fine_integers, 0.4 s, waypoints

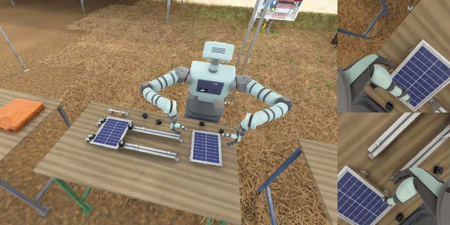R 527 -134 140, 0 82 -58, -1 -58 -82, 44, tips 13 11 105, 18 68 106, 3 67 105. L 526 135 139, 0 -82 -57, 0 -57 82, 81, tips 13 10 103, 18 -89 104, 3 -89 105. Base. Camera 1214 -86 966, -70 -14 -70, -22 97 3
52662,-13384,13958,-21859,101,54,4361,1270,1116,10454,1770,6758,10568,350,6718,10509,52572,13502,13929,21817,10,1,8060,1272,1028,10333,1783,-8900,10427,340,-8949,10526,0,0,0

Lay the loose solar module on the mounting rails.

52439,-13370,14091,-21848,95,26,4441,1223,1063,10436,1767,6759,10620,346,6799,10433,52302,13530,14036,21828,-1,12,8060,1269,1025,10334,1784,-8897,10429,339,-8945,10526,2359,508,602
